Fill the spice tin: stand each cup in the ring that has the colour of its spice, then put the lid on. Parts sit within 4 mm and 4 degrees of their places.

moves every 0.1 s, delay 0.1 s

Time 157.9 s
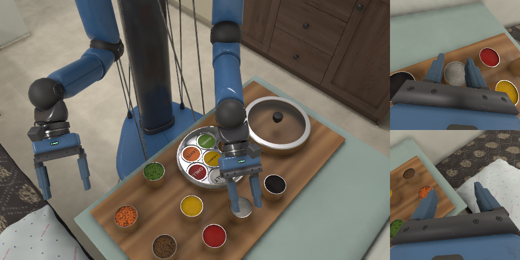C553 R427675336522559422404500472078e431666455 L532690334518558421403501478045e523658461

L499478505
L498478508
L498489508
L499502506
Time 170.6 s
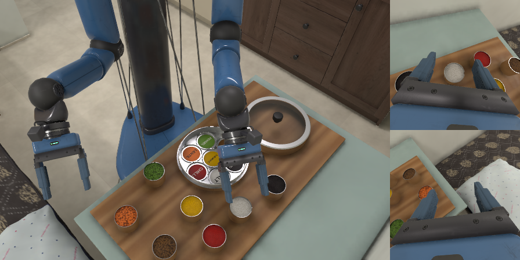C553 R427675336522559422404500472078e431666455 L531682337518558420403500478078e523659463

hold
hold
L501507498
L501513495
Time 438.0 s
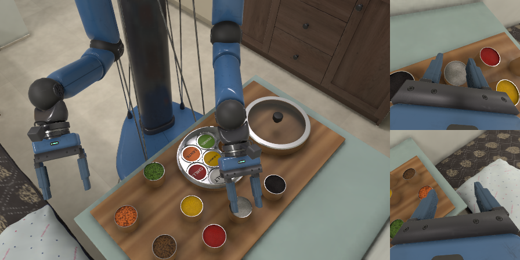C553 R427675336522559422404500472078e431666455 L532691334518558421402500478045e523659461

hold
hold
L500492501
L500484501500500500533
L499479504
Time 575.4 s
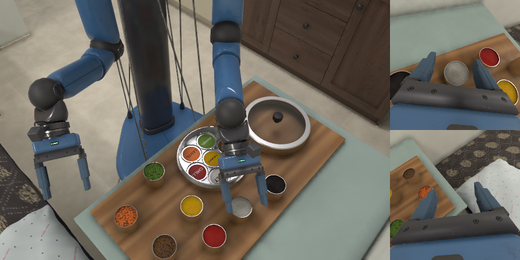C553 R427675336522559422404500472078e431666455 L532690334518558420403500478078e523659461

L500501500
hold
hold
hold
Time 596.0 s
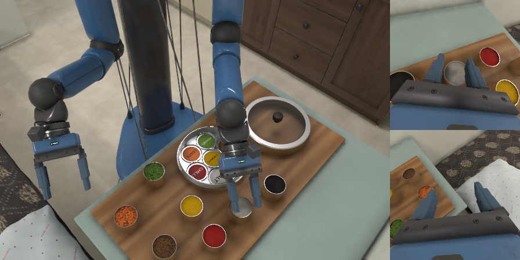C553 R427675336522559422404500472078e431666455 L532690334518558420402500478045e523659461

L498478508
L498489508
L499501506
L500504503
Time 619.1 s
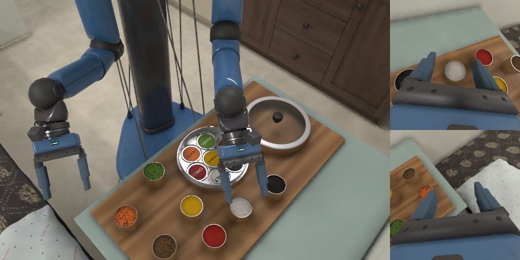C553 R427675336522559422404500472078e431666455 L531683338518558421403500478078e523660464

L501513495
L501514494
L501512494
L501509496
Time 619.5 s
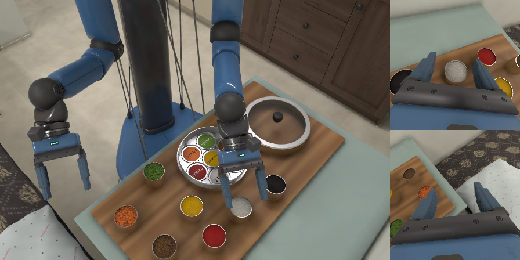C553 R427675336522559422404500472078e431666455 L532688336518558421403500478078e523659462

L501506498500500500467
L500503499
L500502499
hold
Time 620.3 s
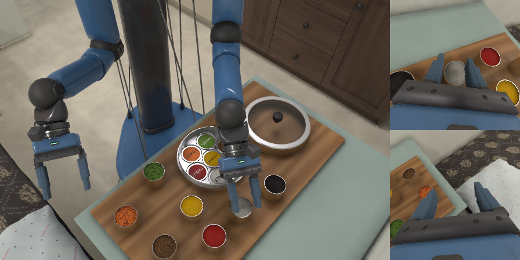C553 R427675336522559422404500472078e431666455 L532691334518558421403500478045e523659461

hold
L500492500
L500484501500500500533
L499478504
L498478508
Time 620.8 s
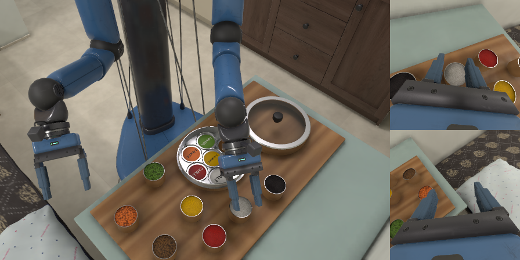C553 R427675336522559422404500472078e431666455 L532687335518558421403500478045e523659461

L498489508
L499502506
L500504503
L500502501
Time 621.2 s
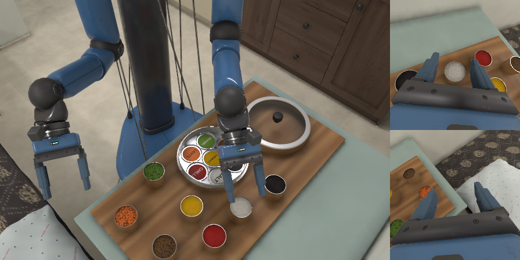C553 R427675336522559422404500472078e431666455 L531683338518558421403500478073e523660463

hold
hold
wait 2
L501506497
L501512495
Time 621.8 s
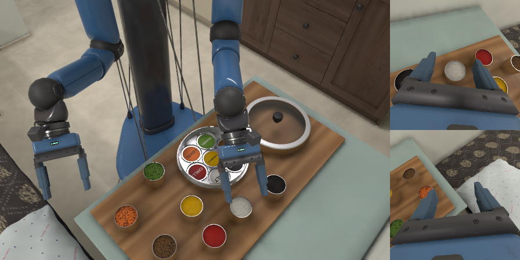C553 R427675336522559422404500472078e431666455 L531683338518558421403500478078e523660464

L502514494
L501512494
L501509496
L500506498499500500467
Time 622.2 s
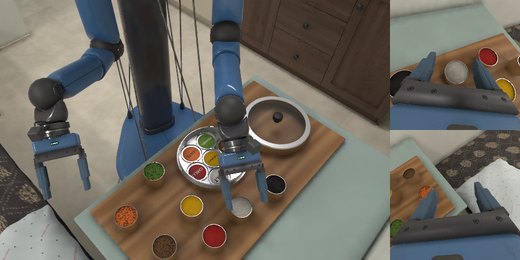C553 R427675336522559422404500472078e431666455 L532689335519558421403501478078e523659462

L500503499
L500502499
hold
hold
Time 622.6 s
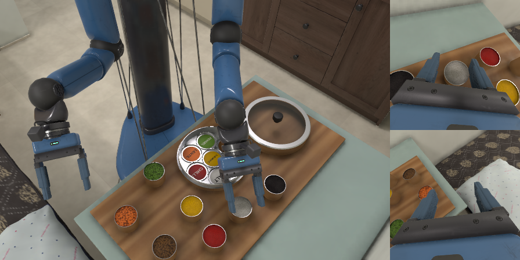C553 R427675336522559422404500472078e431666455 L532691335519557420403500478055e523659461

hold
hold
hold
L500492501
L500484501500500500533
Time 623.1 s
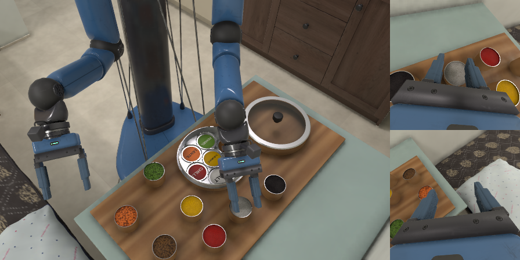C553 R427675336522559422404500472078e431666455 L532691335519557420403500478045e523659461

L499479504
L498478507
L498489508
L499501506
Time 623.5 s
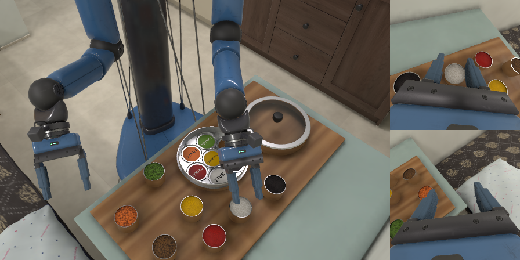C553 R427675336522559422404500472078e431666455 L531682337518557420403500478053e523659462

L500504503
L500502501
hold
hold
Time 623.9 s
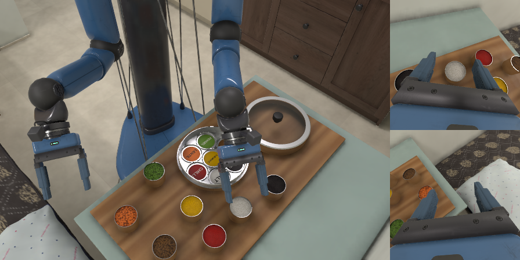C553 R427675336522559422404500472078e431666455 L531683338519557420403500478078e523660464

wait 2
L500506497
L501512494
L501514494
L501512495
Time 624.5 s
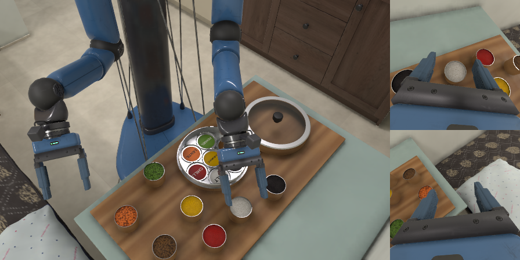C553 R427675336522559422404500472078e431666455 L531686337519557420403500478078e523659463

L501509496
L501505497500500501467
L500503498
L500502499
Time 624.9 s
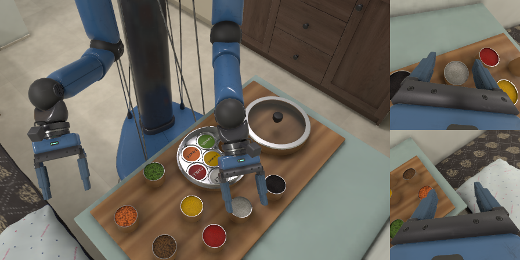C553 R427675336522559422404500472078e431666455 L532690335518557420403500478078e523659461

hold
hold
hold
hold
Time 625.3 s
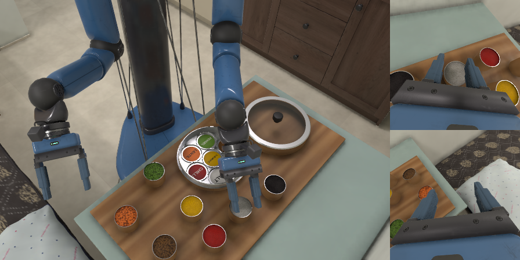C553 R427675336522559422404500472078e431666455 L532691334518558420403500478045e523659461

hold
L500492501
L500484501500501500533
L499479504
L498478507
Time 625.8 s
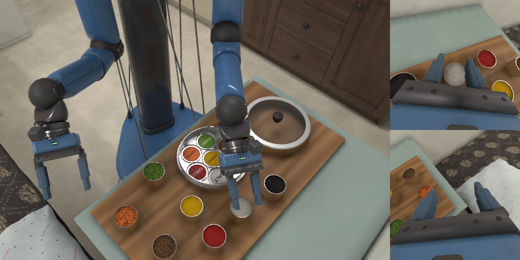C553 R427675336522559422404500472078e431666455 L532686335517557420402500478045e523659461

L498489508
L499501506
L500505504
L500502501
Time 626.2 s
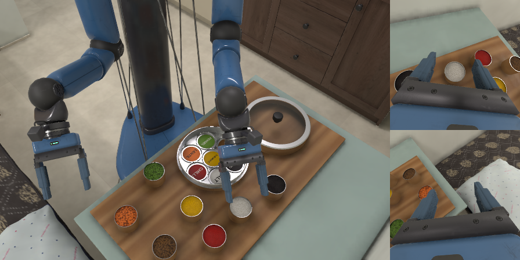C553 R427675336522559422404500472078e431666455 L531683338517558420402500478078e523660464

hold
hold
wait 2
L500506498
L501513495
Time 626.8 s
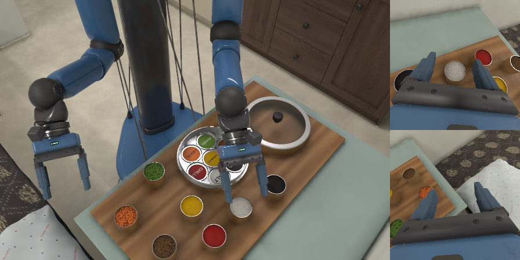C553 R427675336522559422404500472078e431666455 L531683338517558420402500478078e523660464

L501514493
L501512494
L501509496
L501506498500500499467
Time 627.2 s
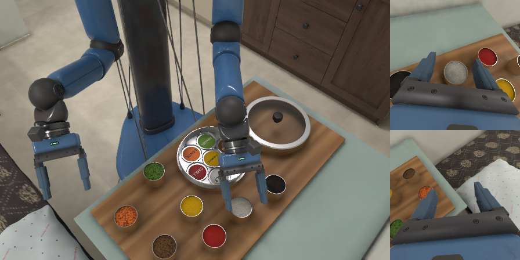C553 R427675336522559422404500472078e431666455 L532689335517558420402500478078e523659462

L500503499
L500502499
hold
L500500500
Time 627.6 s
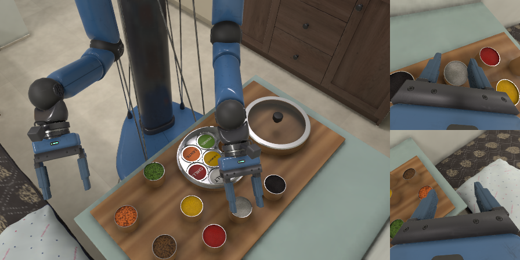C553 R427675336522559422404500472078e431666455 L532691334518558420402500478050e523659461

hold
hold
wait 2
L500492501
L500484501500500500533
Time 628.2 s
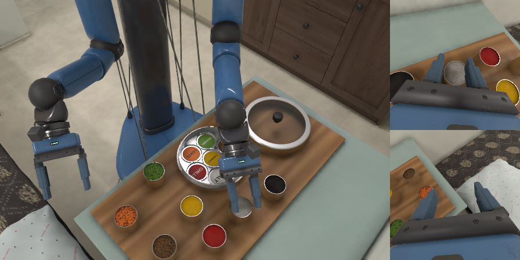C553 R427675336522559422404500472078e431666455 L532691334518558420402500478045e523659461

L499478504
L499478507
L499489508
L499501506
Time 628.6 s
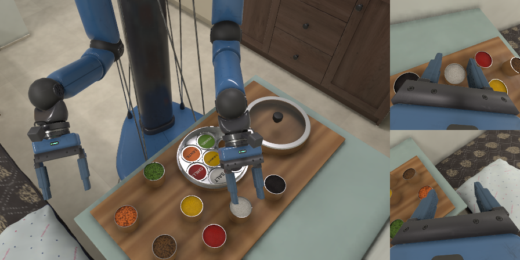C553 R427675336522559422404500472078e431666455 L531682337518557420402500478060e523659462

L499504503
hold
hold
L501507498
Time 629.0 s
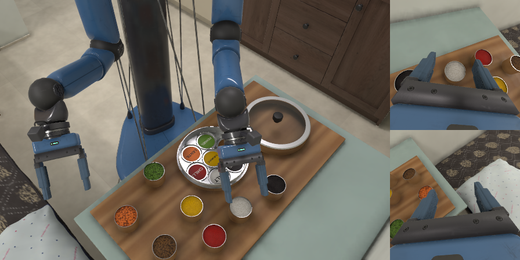C553 R427675336522559422404500472078e431666455 L531683338518557420402500478078e523660464

L501513495
L501514494
L501512494
L501509496
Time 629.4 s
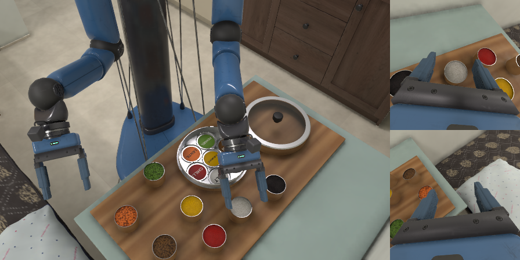C553 R427675336522559422404500472078e431666455 L532688336518558420402500478078e523659463

L501505497500500500467
L500503499
L500502500
L500501500
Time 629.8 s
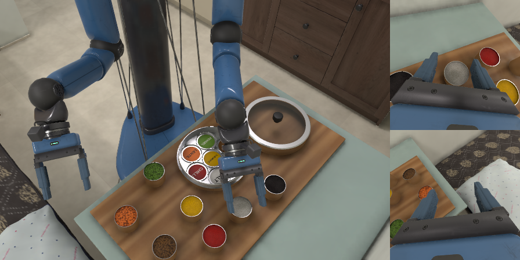C553 R427675336522559422404500472078e431666455 L532691335518558420402500478063e523659461

hold
hold
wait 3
L500492500
L500484501500500500533
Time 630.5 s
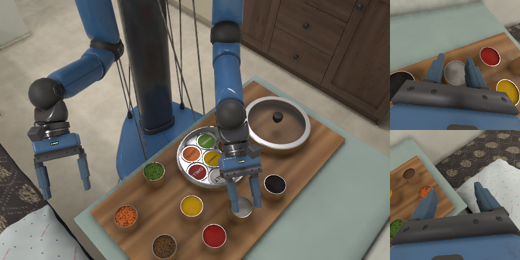C553 R427675336522559422404500472078e431666455 L532691334518558420402500478045e523659461

L499479504
L498478508
L498489508
L499501506
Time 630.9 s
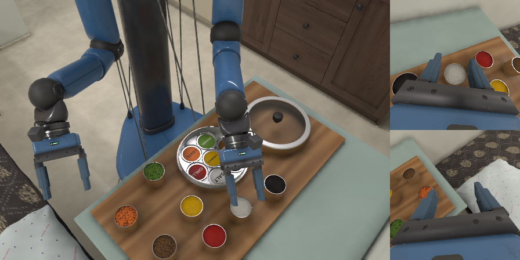C553 R427675336522559422404500472078e431666455 L531683336518558420402500478063e523659462

L500504503
hold
hold
L500507497
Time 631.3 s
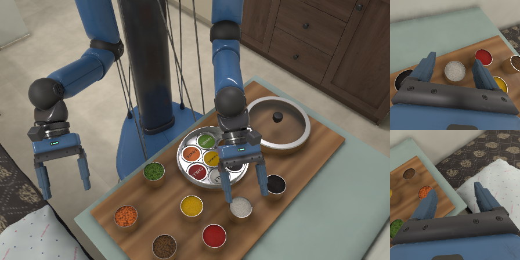C553 R427675336522559422404500472078e431666455 L531683338518558420402500478078e523660464

L501513495
L501514494
L501512494
L501509496
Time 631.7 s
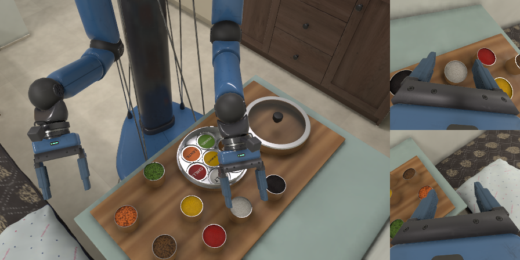C553 R427675336522559422404500472078e431666455 L531687336518558420402500478078e523659463

L501506498500500501467
L500503499
L500501499
hold
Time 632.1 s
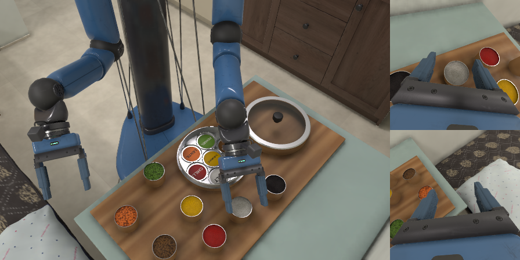C553 R427675336522559422404500472078e431666455 L532691335518558420402500478078e523659461

L500500500
hold
hold
hold
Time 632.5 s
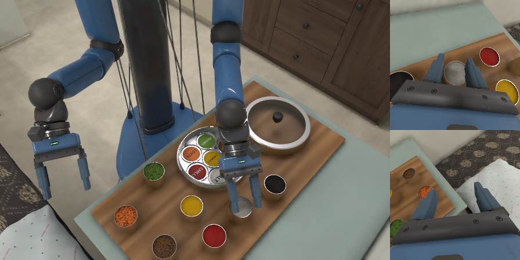C553 R427675336522559422404500472078e431666455 L532691334518558420402500478045e523659461

hold
L500492500
L500484501500500500533
L499479504
L499478507
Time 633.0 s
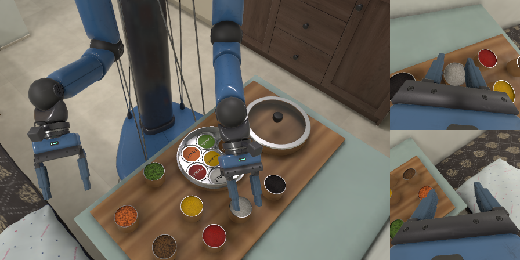C553 R427675336522559422404500472078e431666455 L532687335518558420402500478045e523659461

L498489508
L498501507
L499504504
hold
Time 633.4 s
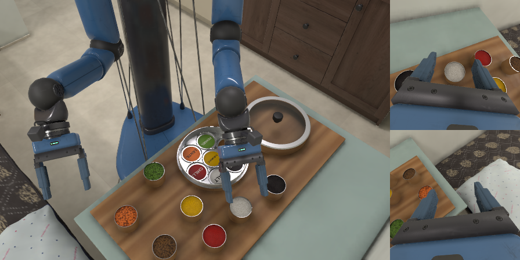C553 R427675336522559422404500472078e431666455 L531683338518558420402500478078e523660464

hold
hold
L501507497
L502513494
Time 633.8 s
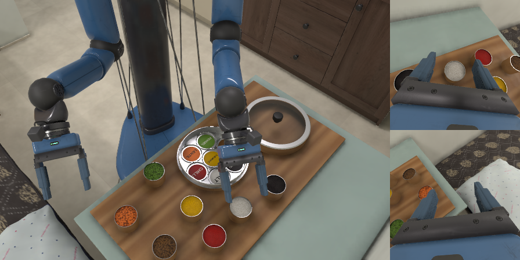C553 R427675336522559422404500472078e431666455 L531683338517558420402500478078e523660464

L502514493
L501512494
L501509496
L501505498500500499467
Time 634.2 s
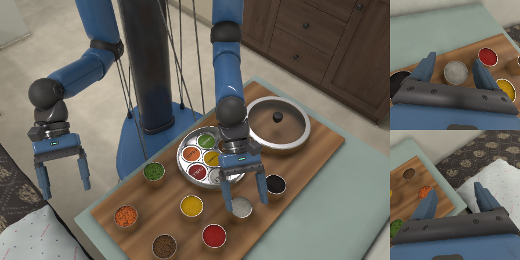C553 R427675336522559422404500472078e431666455 L532689335518558420402500478078e523659462

L500503499
L499502499
hold
L500500500
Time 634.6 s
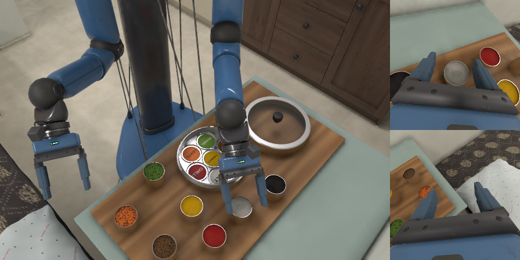C553 R427675336522559422404500472078e431666455 L532691334518558420402501478070e523659461

hold
hold
hold
hold
L500492500
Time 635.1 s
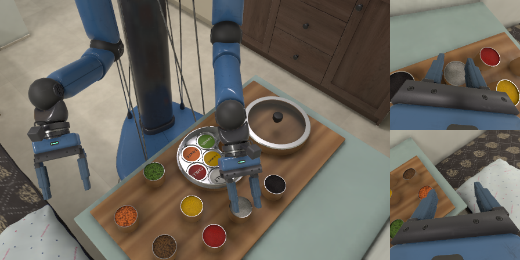C553 R427675336522559422404500472078e431666455 L532691334518558420402500478045e523659461

L500484501500500500533
L499478504
L498478508
L498489508
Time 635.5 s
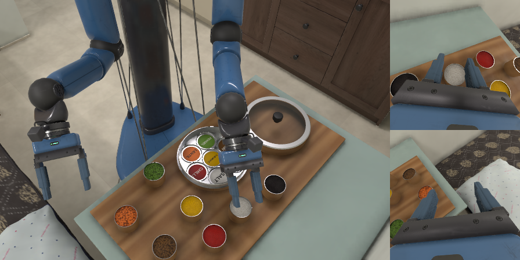C553 R427675336522559422404500472078e431666455 L532684335518558420402500478047e523659461

L499501506
L500504503
L500502501
hold
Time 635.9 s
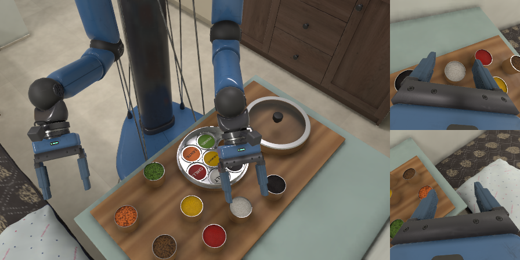C553 R427675336522559422404500472078e431666455 L531683338518558420402500478078e523660464

hold
L501506498
L501512495
L501514494
